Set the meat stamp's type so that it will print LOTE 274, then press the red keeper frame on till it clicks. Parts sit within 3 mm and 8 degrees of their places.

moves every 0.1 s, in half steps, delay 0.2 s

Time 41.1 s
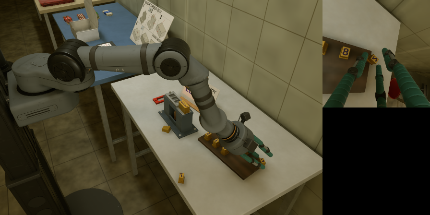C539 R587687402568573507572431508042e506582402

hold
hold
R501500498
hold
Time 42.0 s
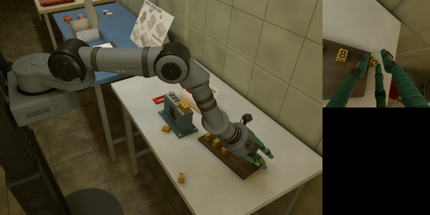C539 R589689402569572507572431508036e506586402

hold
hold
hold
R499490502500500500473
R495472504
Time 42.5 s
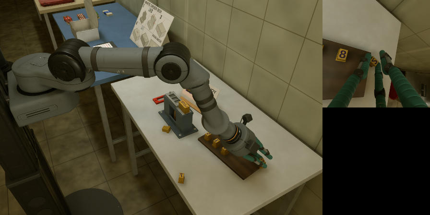C539 R589689402569572507572431508027e506586402

R488450511500496500500
R473434523500490500500
R458430537502476501500
R442436551502456501500
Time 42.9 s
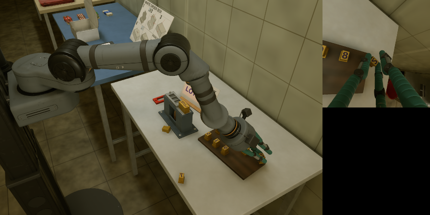C539 R587681404569572508572431510026e506580403

R430446558502442501500
R426458562502438501500
R423466565502436501500
R424470568502436501500
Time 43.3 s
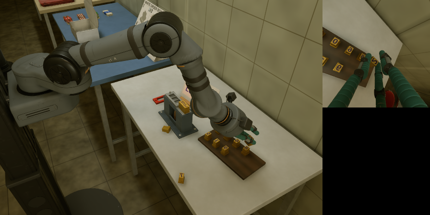C539 R574668415563572529565431532026e500564399

R422472567501436503500
R422476567501436503500
R421478569499438502500
R423480570500438500500
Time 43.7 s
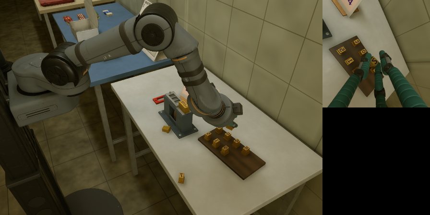C539 R559661429543573554545431557026e496558395

R421480569502436501500
R421482569501436503500
R423482570499438502500
R422482571500438500500
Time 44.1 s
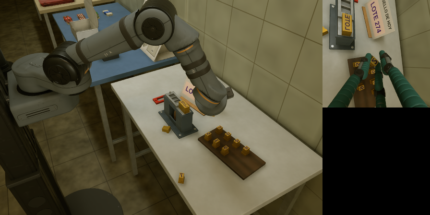C539 R542657443515572567515431571026e496556398

R421484573500436500500
R422486571500438500500
R424496568499448502500
R430508562502464501500
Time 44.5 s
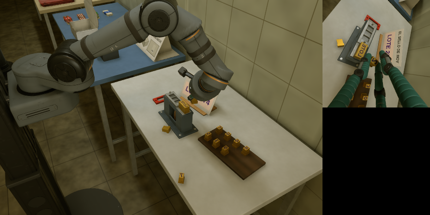C539 R526653458484573567482431571026e498555409

R447520547502480501500e499510535
R470530526500492500500
R487526509
R496514502
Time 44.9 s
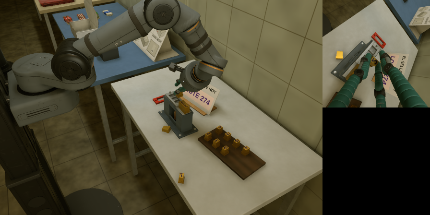C539 R513655470468573561466431565026e499556421

hold
R500500500500500500500
hold
hold
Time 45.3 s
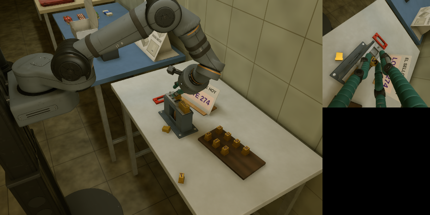C539 R512658471468573561466431564026e500558422

hold
hold
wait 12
R499508497
R498516496
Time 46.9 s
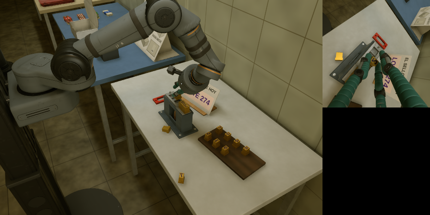C539 R512658471468573561466431564026e500558422

R498518496502502501500
R500512500
R500508500
R500508500
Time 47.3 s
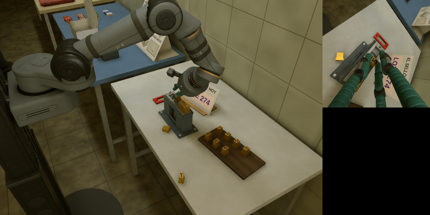C539 R512661470468572561467431564026e501560421

R500510500
R500510500
R500508500
R500508500
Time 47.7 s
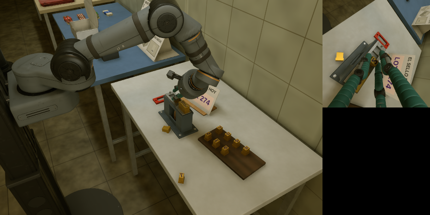C539 R512663470468572562467431564026e501562421

hold
hold
hold
hold
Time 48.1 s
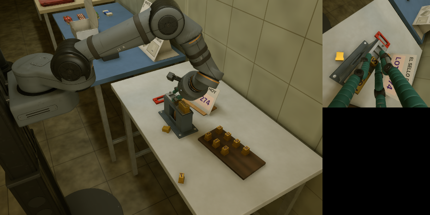C539 R512664470468572562467431564026e502563421

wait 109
R500500500500500500512
hold
hold
hold
hold
R500482500
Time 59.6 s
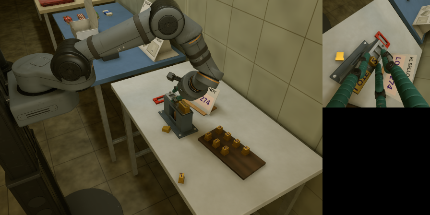C539 R512664470468572562467431564038e502563421

R497458498499500497500
R486440489493498489500
R471438479483498478500
R456470472473494471500
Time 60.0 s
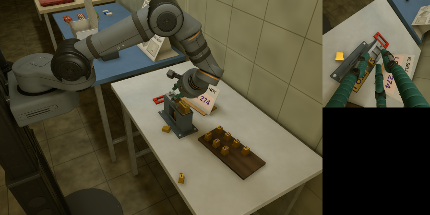C539 R512660470469572562467431564038e500559421

R446512466465488469500
R454542468464478468500
R464554475463472469500
R472558480463468472500
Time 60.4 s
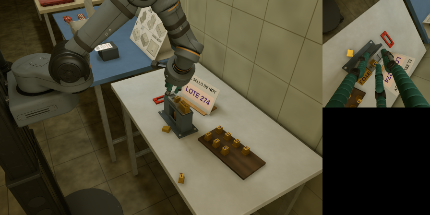C539 R503654464483587546452452573038e486540423

R475558487465464473503
R480558490465462473500
R485556493467460474500
R489554495470460476500
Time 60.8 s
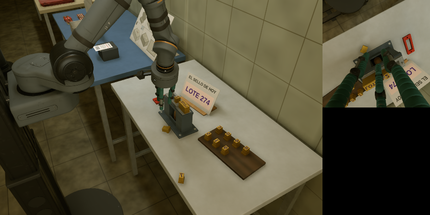C539 R496666460496598520428483567038e480538435

R490552496475464480500
R495552497480476487500
R498550496487486494500
R501534498
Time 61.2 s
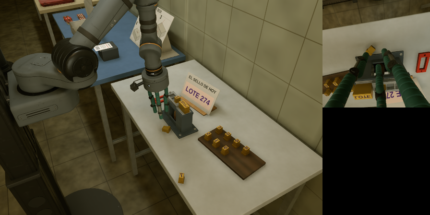C539 R494677458510599500411509545041e479545453

R499514497
hold
hold
R504516498
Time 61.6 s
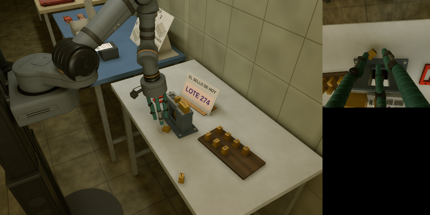C539 R494684457513599495409514539041e481552459

R508534495
R509542494
R508542495500502500495
R504534498
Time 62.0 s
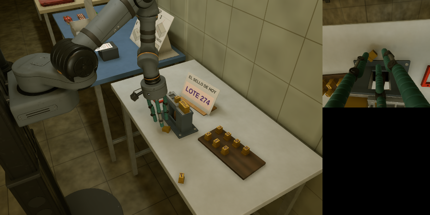C539 R495688457513599495409514539041e482555458

R503524499
R501512498
R500504500
hold
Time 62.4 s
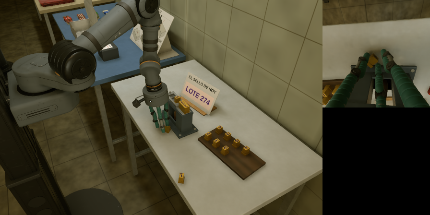C539 R496695456513599494409514540036e484563459

hold
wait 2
R500500500500498500490
hold
R500500500500500500500
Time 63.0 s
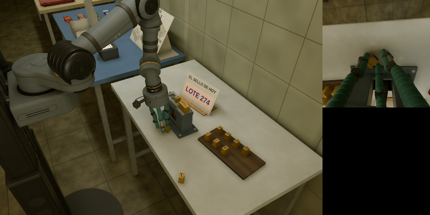C539 R496695456513599494409514540036e484563458

hold
R500490500500500500473
R500472500
R501450498
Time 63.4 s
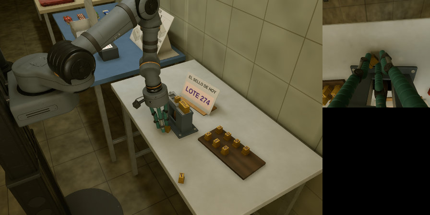C539 R496695456513599494409514539027e483563458

R501430498500502500500
R503432495501508503500
R507454493504514509500
R511474490504520512500
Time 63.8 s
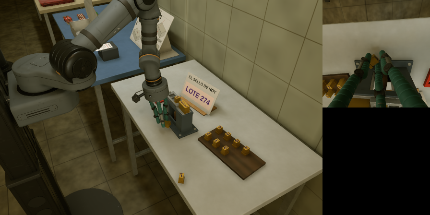C539 R496683456513599495410514540026e482550456

R511480490506524513500
R508482491505522510500
R507488493505518508500
R509492494505516508500
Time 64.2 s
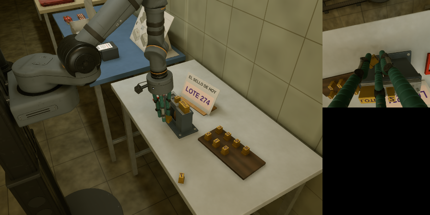C539 R498678454504600498415505552026e487545452

R507494493505514508500
R507496493506514506500
R505494492505514508500
R505494492505514508500
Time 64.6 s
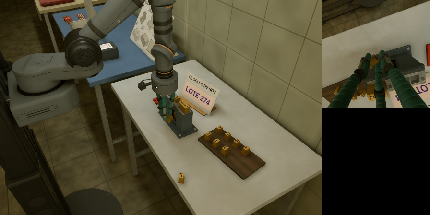C539 R499675453499600502422497562026e491543449

R510492488508522510500
R517492480515536514500
R524490473522546518500
R526492469527548517500
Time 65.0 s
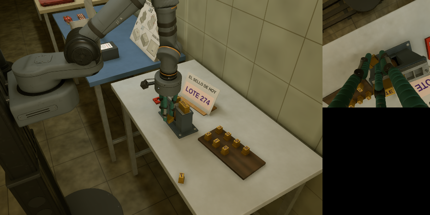C539 R500674451493600507431490571026e492543444

R525494471529548514500
R525496471530550509500
R525496471531550508500
R524498470532550506500
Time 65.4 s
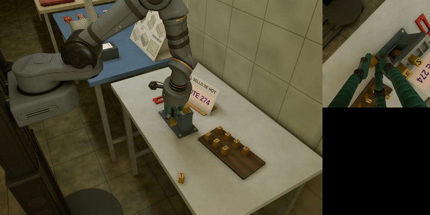C539 R505673446487595528461469587026e496546427

R524498470531550503500
R524500470531550500500
R523500472531550496500
R521502471530550493500
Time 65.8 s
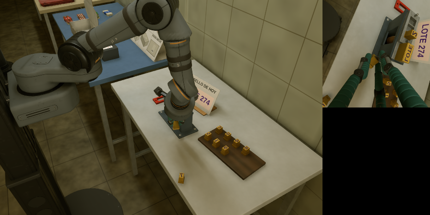C539 R510672440497586551495449586026e497552407

R521504471530552490500e474548417
R521504471530552490500e468554423
R520506472527550487500
R519508474527550484500
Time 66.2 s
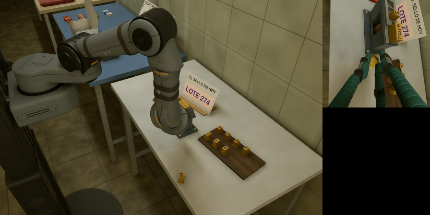C539 R514673434522572566522431568026e493561389

R519508474525550483500
R519510474522550481500
R518514476519548477500
R516518479518548476500
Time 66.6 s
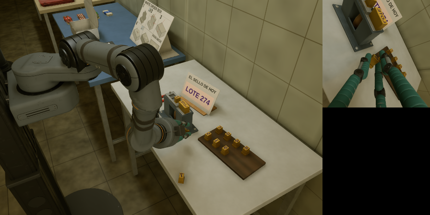C539 R519674428553554565535416541026e485575374

R516524479517546477500
R516532482513540480500
R513540487507530485500
R507542493
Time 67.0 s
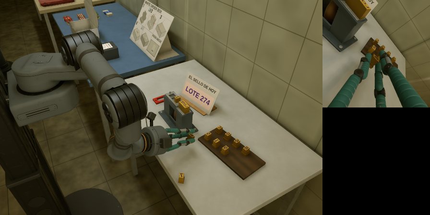C539 R523677423581535547530406517026e475598369

R503532495
R500518496
hold
R499500502
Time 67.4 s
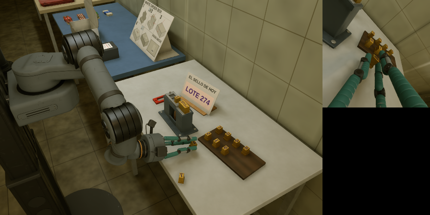C539 R525685422589527537525404510026e472612372

hold
hold
hold
hold
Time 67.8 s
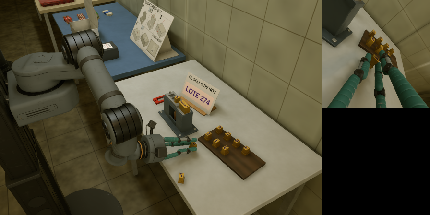C539 R525686421589528537526404511026e472612372

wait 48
R500506500
R500514500
R500516500
R500516500
R500514500
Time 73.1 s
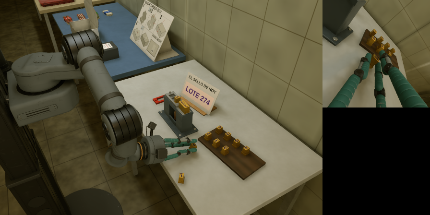C539 R525688421589528537526404511026e472613372

R501514498500502500512
hold
R500504500500500500500
hold
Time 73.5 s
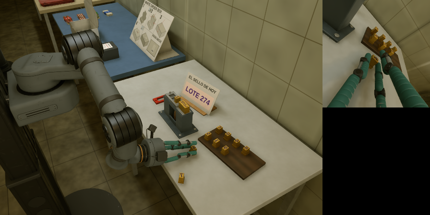C539 R525691421589528537526404510031e472616373

R497498501499500502503
R489490495496500510500
R480480490492500521504
R480474490486498534500
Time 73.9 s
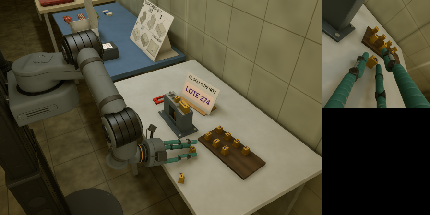C539 R524691421588529537527404511041e472616373

R486472496481498545500
R492474502478498550500
R497478505479498548500
R502482504483498541500
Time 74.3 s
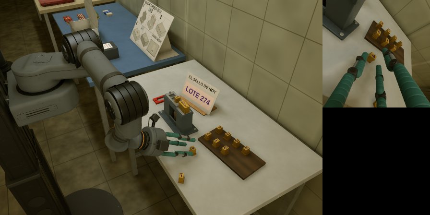C539 R520684419574560531555420523045e481587377

R503488502487500532500
R503494502492500516500
R502498501497500505500
hold
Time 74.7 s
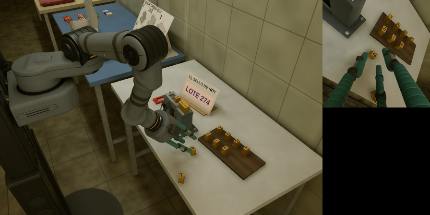C539 R520682420558578525571437531045e489569390

hold
R510514504
R521528508500502500500
R527534510
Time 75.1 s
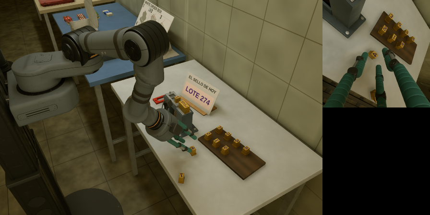C539 R520682420557578525572438531045e490567393

R526534512500502500491
R520528510
R515520507
R509510501
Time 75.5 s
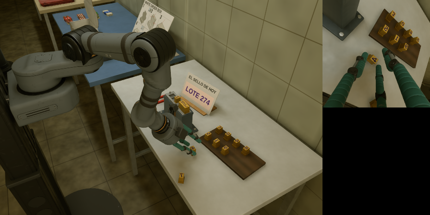C539 R526689422557578524572438530043e494573396

hold
hold
hold
hold
hold
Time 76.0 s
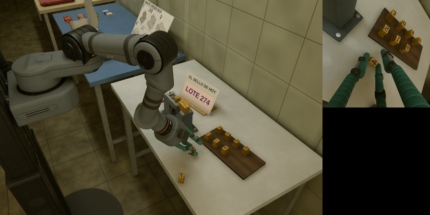C539 R527691423557578524572438530036e495576398

R500500500500500500490
hold
hold
hold
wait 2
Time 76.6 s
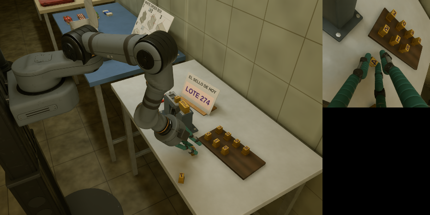C539 R527691423557578524572438530028e495576398

R499490502500500500473
R499472502
R504450509500502500500
R512432522500508500500
R521422542500524500500
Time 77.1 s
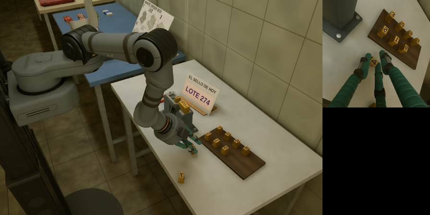C539 R527689423557578524572438530027e495573399

R529416559500542500500
R527414569498554499500e456410683
R517416574498560499500e426416699
R499420573498562499500e409428689
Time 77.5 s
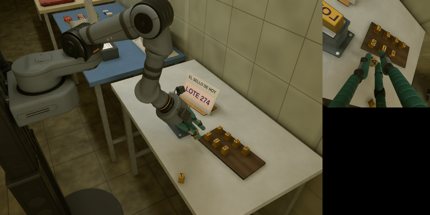C539 R531673430560579514577438517026e492556418

R480426570498560499500
R467438567499556497500
R462454561501550498500
R458466556500546500500
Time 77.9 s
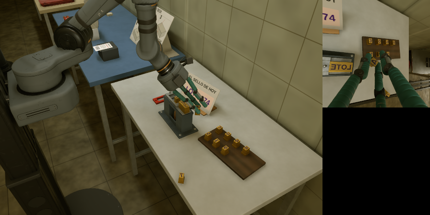C539 R532656445561578487577438484026e476540455

R453476556499544502500
R449484558499546502500
R447492561500548500500
R446506570500552500500
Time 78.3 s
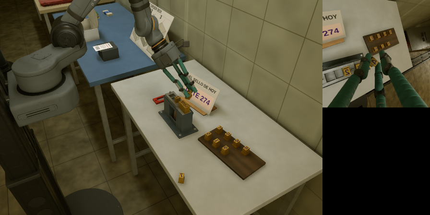C539 R523647457553578467566438458026e463535476

R446520575499554502500
R455540571501544503500
R468556558501532503500
R483554534502516501500
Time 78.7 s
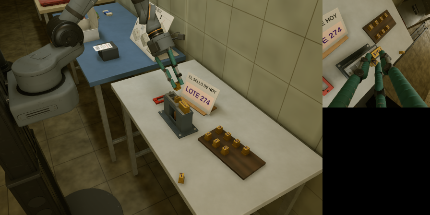C539 R512647471537578450546437437026e458539492

R493544515
R499524502503500499500
hold
R500500500500500500500
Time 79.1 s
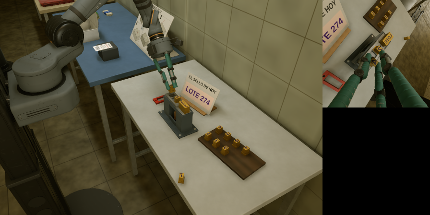C539 R508658479529578445537438431026e461550502

hold
hold
hold
hold
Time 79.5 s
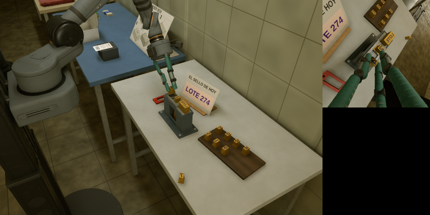C539 R508659479529578445536438431026e462551502

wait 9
R503506495500502500500
R504512490
R503512492502502501500
R501510498
R499508502
